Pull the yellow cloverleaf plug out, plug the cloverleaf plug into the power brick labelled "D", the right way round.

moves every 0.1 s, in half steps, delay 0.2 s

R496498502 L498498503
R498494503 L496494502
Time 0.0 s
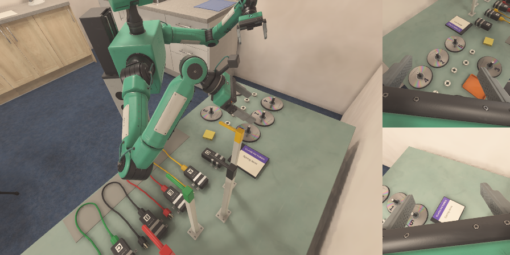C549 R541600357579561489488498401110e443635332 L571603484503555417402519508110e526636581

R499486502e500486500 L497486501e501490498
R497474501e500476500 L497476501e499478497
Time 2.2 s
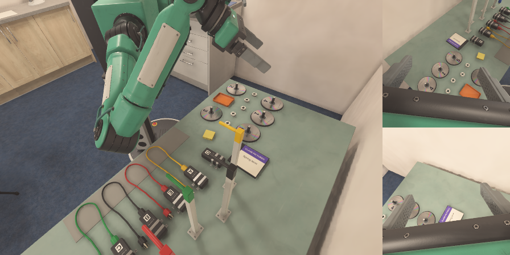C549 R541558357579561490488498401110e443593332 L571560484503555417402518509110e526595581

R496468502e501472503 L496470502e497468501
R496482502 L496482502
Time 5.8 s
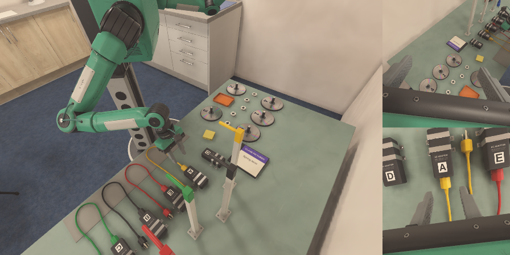C549 R477664355524595480436500423044e373626381 L571553484503555417402518509110e526586581

hold
R497496501
R499508502500502500500
R501528503
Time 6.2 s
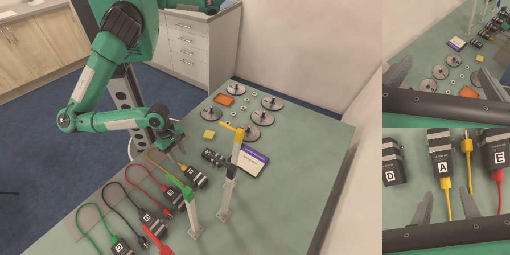C549 R477664355524595480436500423044e373626381 L571553484503555417402518509110e526586581

R503548502499504502500
R503558502499506502500
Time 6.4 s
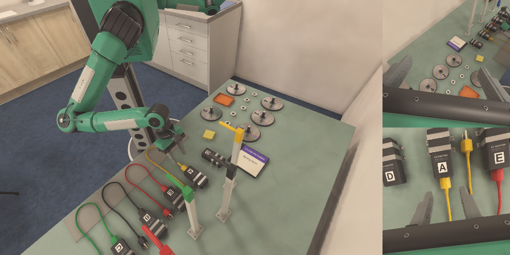C549 R477665355524595480435500424044e373626381 L571553484503555417402518509110e526586581

R504560500
R504556500
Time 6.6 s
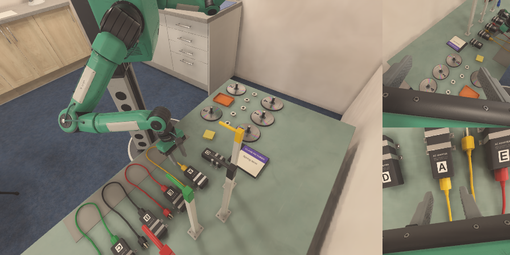C549 R478670355523595480434500425044e374628382 L571553484503555417402518509110e526586581

R505544499
R504530498
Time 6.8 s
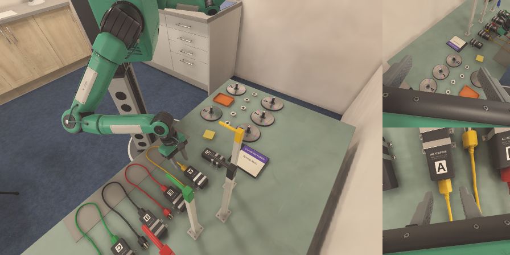C549 R479677355522595479433499426044e375630384 L571553484503555417402518509110e526586581

R502518497500500500493
R501510498
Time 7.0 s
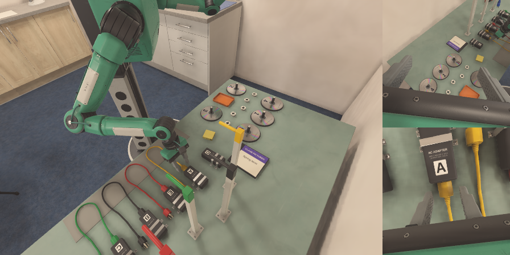C549 R479682354522595479433499426044e376631385 L571553484503555417402518509110e526586581

R500504500
hold
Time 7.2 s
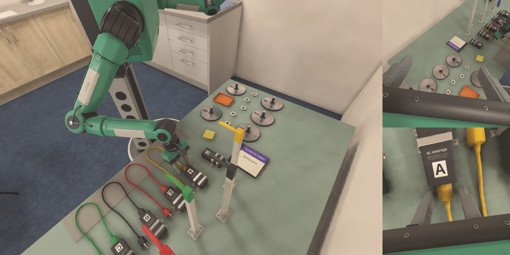C549 R480685354522595479433499426037e377632386 L571553484503555417402518509110e526586581

hold
R499498502501500498463
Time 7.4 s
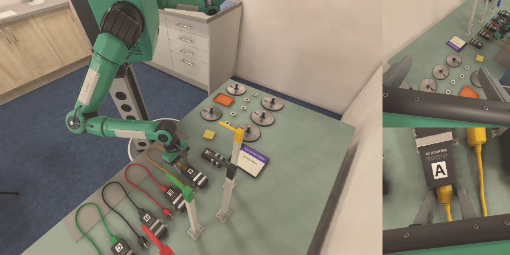C549 R480685354522595479433499426037e377632386 L571553484503555417402518509110e526586581

hold
hold
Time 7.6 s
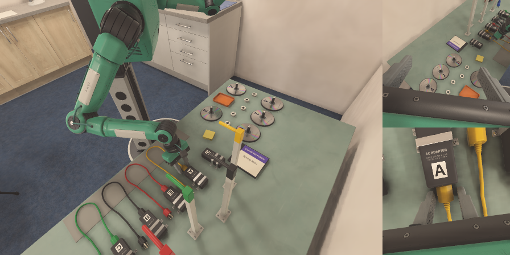C549 R480685354522595479433499426037e377632386 L571553484503555417402518509110e526586581

hold
hold
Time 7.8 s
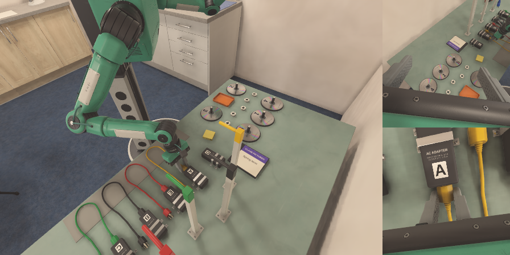C549 R480685354523595479433500426023e377632386 L571553484503555417402518509110e526586581

hold
R489498507
R479498516
R471498525
R464496532
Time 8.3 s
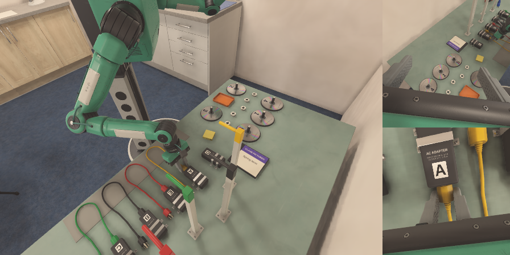C549 R480685354523595479433500426023e376632386 L571553484503555417402518509110e526586581

R467492532
R489484522499500502500
